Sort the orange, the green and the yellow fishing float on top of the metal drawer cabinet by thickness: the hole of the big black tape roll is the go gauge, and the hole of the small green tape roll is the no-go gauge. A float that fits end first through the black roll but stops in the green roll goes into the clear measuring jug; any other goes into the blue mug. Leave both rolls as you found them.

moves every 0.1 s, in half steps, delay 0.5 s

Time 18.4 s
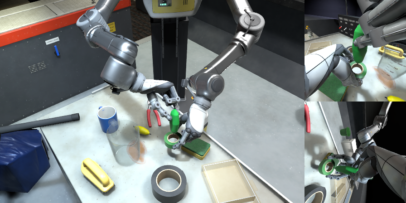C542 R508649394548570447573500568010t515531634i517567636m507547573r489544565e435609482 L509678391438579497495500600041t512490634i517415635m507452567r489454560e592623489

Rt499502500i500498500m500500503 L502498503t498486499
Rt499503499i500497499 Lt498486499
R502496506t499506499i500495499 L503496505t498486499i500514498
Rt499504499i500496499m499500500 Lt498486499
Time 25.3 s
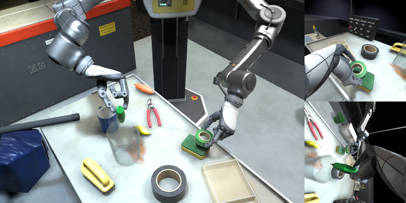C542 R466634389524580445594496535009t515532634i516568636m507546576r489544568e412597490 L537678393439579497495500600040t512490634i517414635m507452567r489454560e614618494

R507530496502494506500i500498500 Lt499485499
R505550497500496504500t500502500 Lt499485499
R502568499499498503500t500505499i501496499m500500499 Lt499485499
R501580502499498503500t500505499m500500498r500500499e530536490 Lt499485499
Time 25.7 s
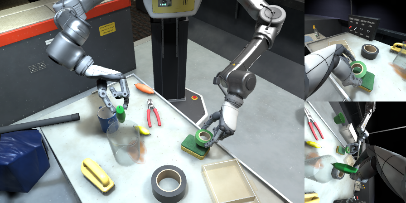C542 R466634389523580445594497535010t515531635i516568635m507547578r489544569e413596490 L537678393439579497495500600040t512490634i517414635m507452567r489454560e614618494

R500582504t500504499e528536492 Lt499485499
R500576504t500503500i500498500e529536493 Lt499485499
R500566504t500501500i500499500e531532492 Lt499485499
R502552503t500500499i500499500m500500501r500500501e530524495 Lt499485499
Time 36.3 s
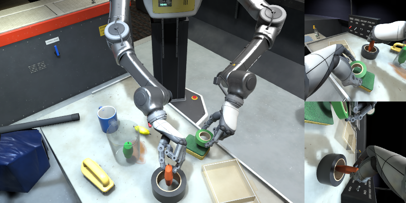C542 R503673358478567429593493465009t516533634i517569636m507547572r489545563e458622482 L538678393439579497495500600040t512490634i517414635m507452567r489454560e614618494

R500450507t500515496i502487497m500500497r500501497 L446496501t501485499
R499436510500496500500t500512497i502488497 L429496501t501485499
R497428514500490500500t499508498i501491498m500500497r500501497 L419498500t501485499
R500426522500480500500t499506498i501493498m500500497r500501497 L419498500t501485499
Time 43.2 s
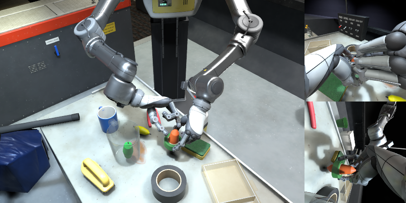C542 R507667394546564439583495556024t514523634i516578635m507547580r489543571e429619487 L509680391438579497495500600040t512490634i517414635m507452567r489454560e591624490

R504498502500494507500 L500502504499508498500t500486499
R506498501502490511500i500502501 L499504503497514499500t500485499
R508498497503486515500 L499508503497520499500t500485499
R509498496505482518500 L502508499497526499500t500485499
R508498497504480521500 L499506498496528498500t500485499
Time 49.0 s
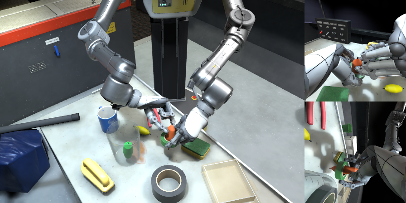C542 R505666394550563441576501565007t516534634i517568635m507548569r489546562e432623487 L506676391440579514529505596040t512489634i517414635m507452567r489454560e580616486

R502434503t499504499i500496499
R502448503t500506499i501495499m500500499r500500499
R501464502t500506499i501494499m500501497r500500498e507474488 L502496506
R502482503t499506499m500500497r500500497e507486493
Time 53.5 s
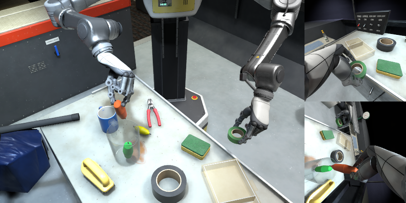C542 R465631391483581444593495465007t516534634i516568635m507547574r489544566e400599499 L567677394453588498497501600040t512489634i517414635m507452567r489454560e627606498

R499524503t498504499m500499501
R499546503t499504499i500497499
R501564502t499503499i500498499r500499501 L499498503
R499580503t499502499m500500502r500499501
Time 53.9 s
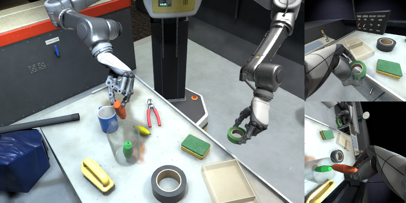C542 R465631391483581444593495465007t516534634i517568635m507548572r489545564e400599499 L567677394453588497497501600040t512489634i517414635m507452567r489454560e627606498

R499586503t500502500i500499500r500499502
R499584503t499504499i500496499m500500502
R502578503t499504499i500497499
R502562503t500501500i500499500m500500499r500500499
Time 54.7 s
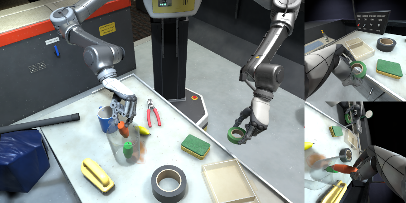C542 R465656391483581444593495465007t516534634i517568635m507547575r489544567e402612500 L567677394453588497497501600040t512489634i517414635m507452567r489454560e627606498

Rt499497500i500503500
Rt499494500i500506500m500500502r500500502
Rt499494500r500500503
Rm500500502r500500504
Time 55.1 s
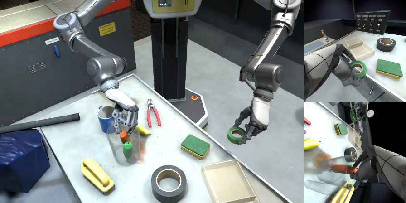C542 R465666391483581444593495465009t516533634i517569635m507547574r489544566e403618501 L567677394453588497497501600040t512489634i517414635m507452567r489454560e627606498

Rm499500504r500500503
Ri499501500
Rr500500501
R502492503
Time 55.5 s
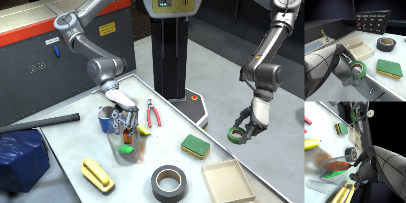C542 R465666391483581444593495465016t515528634i517574635m507547575r489544567e403619501 L567677394453588497497501600040t512489634i517414635m507452567r489454560e627606498

R502482503
R500466504500504500500r500500501
R502452506500508500500
R508442512500518500500
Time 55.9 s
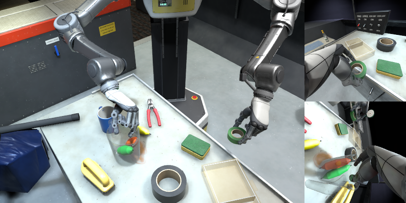C542 R465666391483581444593495465020t514525634i516577635m506547579r489544570e403619501 L567677394453588497497501600040t512489634i517414635m507452567r489454560e627606498

R516434518503530501500
R525440527503544501500t500499500i500501500
R531450537501554502500
R536472546500560500500
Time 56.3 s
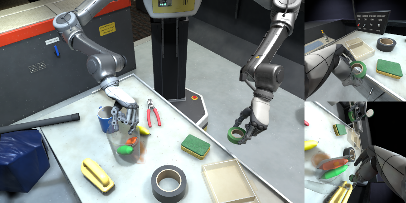C542 R465662391482581444593495463020t514525634i516577635m506547580r489544571e403618501 L567677394453588498497501600040t512489634i517414635m507452567r489454560e627606498

R540492551500562500500e560530471
R540516551501562502500e572532468
R538532547501562502500
R533548540503562501500
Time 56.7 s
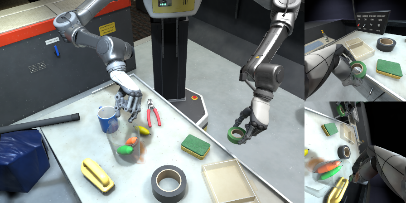C542 R469648397466582453578496437021t514525634i516578635m506547580r489544572e406618499 L567677394453588498497501600040t512489634i517414635m507452567r489454560e627606498

R529560534504562502500
R522566526502562503500
R517568520502562503500
R513572516503562501500e595530489 Lt504485499i500514498
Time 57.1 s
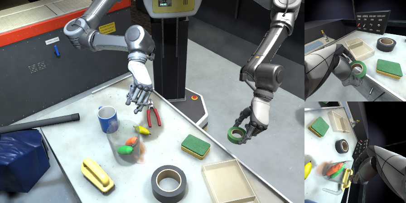C542 R476650407450582473543496410022t514524634i516578635m506547580r489544572e419625493 L567677394453588497497501600040t512489634i517414635m507452567r489454560e627606498

R510574512503560501500 Lt504485499
R506568510501556502500 Lt504485499
R504560507501550502500 Lt504485499
R503548505501538502500 Lt504485500i501514499
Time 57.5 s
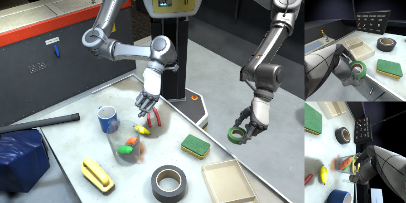C542 R480664414443582499499498400022t514524634i516578635m506547580r489544572e437634490 L567678394453588497497502600040t512489634i517414635m507452567r489454560e627606498

R500534504500526500500 Lt504485499
R498516504500514500500
R498504504 Lt503486499
hold
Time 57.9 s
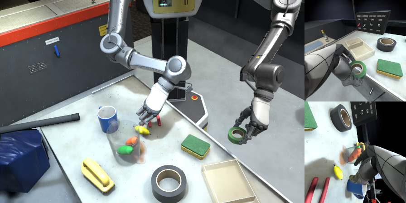C542 R482677416447582520463499407022t514524634i516578635m506547580r489544572e451638490 L567678394453588497497502600040t512489634i516414635m507452567r489454560e627606498

hold
hold
hold
hold
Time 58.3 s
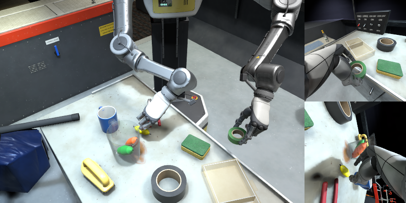C542 R482683417451582530448500415022t514524634i516578635m506547580r489544572e461640490 L567678394453588497497501600040t512489634i516413636m507452567r489454560e627606498

R497498502
R495500503
hold
R497498502
hold
R498500501
R498506501
R499514503
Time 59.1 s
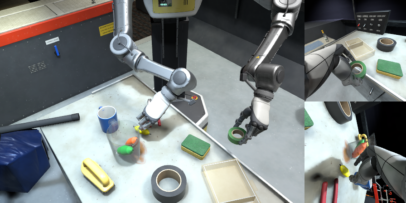C542 R482683417451582530448500415022t514524634i516578635m506547580r489544572e461640490 L567677394453588497497501600040t512489634i516413636m507452567r489454560e627606498

R499526503
R500536500
R500538500
R498534501t501503500i500498500
R499522503t501507500i500495500
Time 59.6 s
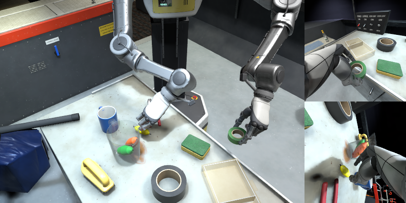C542 R482684417451582530448500415022t514524634i516578635m506547580r489544572e461640490 L567677394453588497497501600040t512489634i516413636m507452567r489454560e627606498

R499512503t501506500i500491500
Rt501505500i500489500
Rt501504500i500495500
Rt500502499i500498499
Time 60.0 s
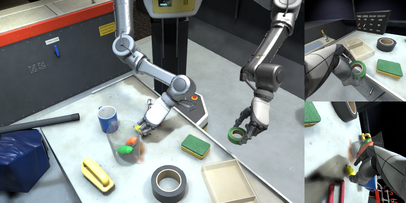C542 R482691416451582530448500415022t514524634i516578635m506547580r489544572e463642491 L567677394453588497497501600040t512489634i516413636m507452567r489454560e627606498

Rt501508498i501495498m500500499r500500498 Lt501487499
Rt501512497i501490497m500500496r500500497 Lt501487499
Rt501513497i502488497r500500497 Lt501487499
Rt501513496i502487496r500500497 Lt501486499
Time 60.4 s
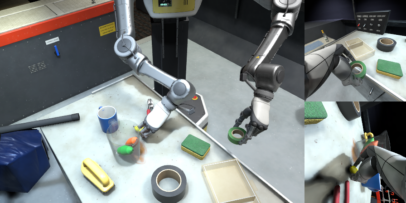C542 R482694416451582530448500415013t515530635i516571636m506547580r489544572e465643492 L567677394453588497497501600040t512489634i516413636m507452567r489454560e627606498

Rt501513496m500500497r500500497 Lt501486499
R498496504t501513496i501487496m500500497r500500497 Lt501486499
R497488502499500498500t501513497m500500497r500500497 Lt501486499
R498474501498502497500t500512497m500500497r500501497 Lt501486499
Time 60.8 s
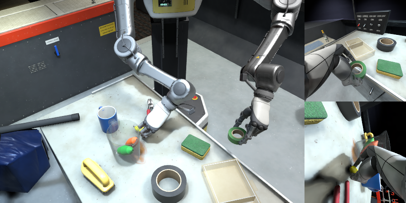C542 R482694416451582530448500415011t515532634i517570635m506547579r489544570e464643492 L567678394453588498497501600040t512489634i516414636m507452567r489454560e627606498

R499454498492502491500t501512497m500500497r500501497 Lt501486499
R500434493485504484500t501512497m500500497r500501497e466482488 Lt501486499i502515498
R499416484475506473500t501512496m500500497 Lt500486499
R503404475470508465500t500512496i502489497m500501498r500501498 Lt500486499
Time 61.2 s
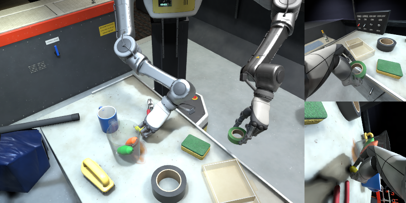C542 R482694416451582530448500415007t516534633i517568635m507547574r489544566e464643492 L567678394453588498497501600040t512489634i516414636m507452567r489454560e627606498

R507404462465510461500t500512497m500501498 Lt500486499
R512410452464510459500t500511497i502488497m500501499r500501499 Lt500486499i501514498
R514422441463510457500t500511497 Lt500486499
R516434433461510458500t500512496 Lt500486499
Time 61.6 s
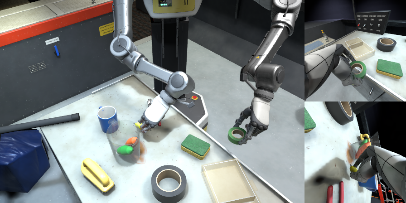C542 R483686415457587525447498415006t516535634i517566634m507547571r489545562e459642491 L567678394453588498497501600040t512489634i516414636m507452567r489454560e627606498

R520446423460512457500t500512496e505486492 Lt500486499
R524460418460510457500t500512496e510488494 Lt500486499
R525476413460510457500t500512497i502488496e519494497 Lt500486499
R526494412460510457500t500512497e528502499 Lt500486499
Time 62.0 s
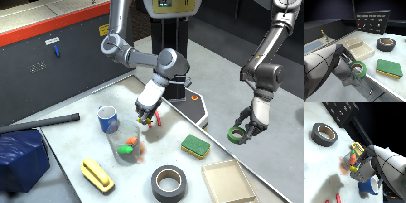C542 R486667406484599505440494420005t516536634i517566635m507548568r489546560e452639490 L567677394453588497497501600040t512489634i517414635m507452567r489454560e627606498

R526512412459510458500t500512497e534508502 Lt500486499
R526528414459510458500t500512496e542508502 Lt500486499
R522546427462510460500t500512496 Lt500486499
R517562441466508465500t500512496 Lt500486499
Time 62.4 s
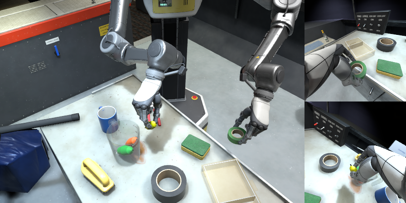C542 R491655389514596478432493427005t516536633i517566635m507548568r489546560e452636488 L567677394453588497497502600040t512489634i517414635m507452567r489454560e627606498

R513576461474506474500t500512496 Lt500486499
R508582478482504483500t500512496 Lt500486499
R504576495490502492500t500512496 Lt500486499
R500564504t500512496 Lt500486499
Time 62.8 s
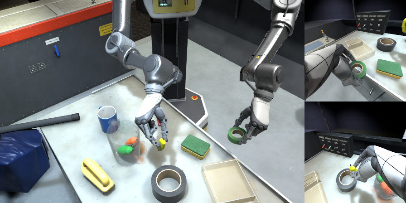C542 R498656368539578451425496434005t516536634i518566635m507548568r489546560e458637488 L567677394453588497497502600040t512489634i517414635m507452567r489454560e627606498

R498546508t500512496 Lt500486499
R495524508t500512496 Lt500486499
R494508509t500512496 Lt500486499
Rt500512497 Lt500486499
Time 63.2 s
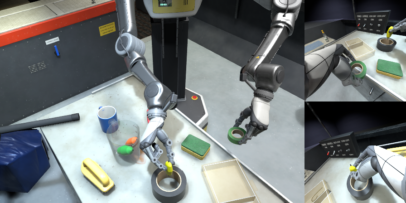C542 R502670357550559437421500438005t516536634i518566635m507548568r489546560e469638489 L567678394453588497497502600040t512489634i517414635m507452567r489454560e627606498

Rt500512497 Lt500486499
Rt500512496 Lt500486499
Rt500512496i501488496 Lt500486499
Rt500512496 Lt500486499
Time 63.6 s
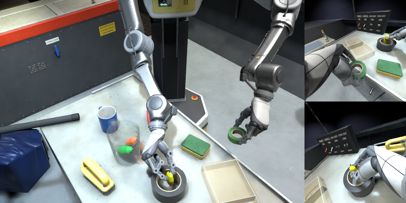C542 R502681357550558436421499438005t516536634i518566635m507548568r489546560e478635489 L567677394453588497497501600040t512489634i517414635m507452567r489454560e627606498

R499490510t500512496 L491498504t500486499
R498480511t500512496 L478498502t500486499
R495466510t500512496 L456498502t500486499
R495450510499500498500t500512496 L435496502t500486499
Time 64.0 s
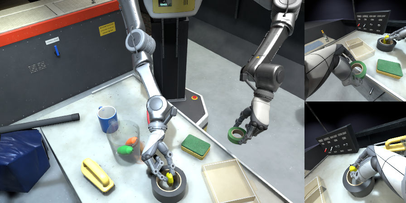C542 R502681356550558436421499438005t516536634i518566635m507548568r489546560e479634489 L567677394453588497497501600040t512489634i517414635m507452567r489454560e627606498

R499440520499496498500t500512496e450520504 L415496500t500486499
R503436534499490498500t500512496e433530510 L399498498t500486499
R505440556500480500500t500512496e420540520 L389498498t500486499
R509448577500472500500t500512496e412544530 L387498499t500486499
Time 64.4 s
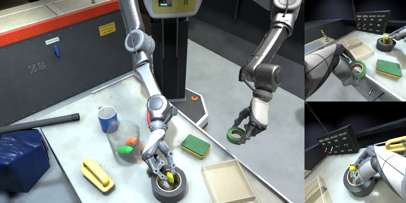C542 R502680357550558436421499438005t516536634i517566635m507548568r489546560e477636489 L565678394453588498497501600040t512489634i517414635m507452567r489454560e626607497

R513456594500466500500t500512496e405540537 L389498498t500486499
R516466602500462500500t500512496e404530536 L392498498t501486499
R515474597500462500500t499512496e413518532 L399498498t501486499
R514482584502468499500t499512496e429508527 L411498498t501486499
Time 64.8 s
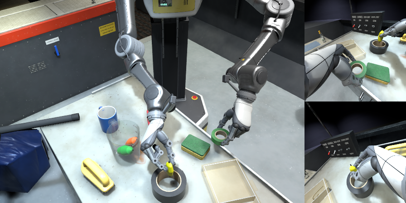C542 R502667361553557438424500435005t516536634i517566635m507548568r489546560e460645493 L546678393453588498498501600040t512489634i517414635m507452567r489454560e614612492

R512490559502476499500t499512496e453500516 L433496500t501486499
R508498535500484500500t499512496e472498508 L455498500t501486499
R506500517t499512496 L477498501t501486499
Rt499512497 Lt501486499
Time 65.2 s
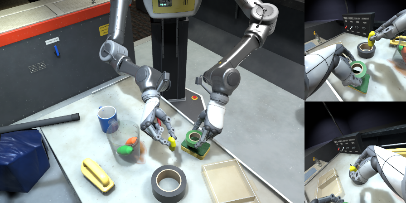C542 R505660379564558450439499421005t516536633i517566635m507548568r489546560e444651499 L526678392453588498498501600040t512489634i517414635m507452567r489454560e602614489

R504498502502498499500t499512497 Lt501486499
Rt499512496 Lt501486499
Rt499512496 Lt501486499
R499496503t499512496 Lt501486499
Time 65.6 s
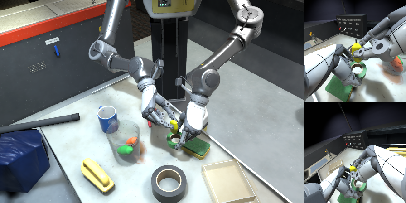C542 R507658392572558462453499412005t516536633i517566635m507548568r489546560e433653504 L510678391453588498498501600040t512489634i517414635m507452567r489454560e589616487

Rt499512496 Lt501486499
Rt499512496 Lt501486499
R501498502t499512496 Lt501486499
Rt499512496 L503498505t501486499
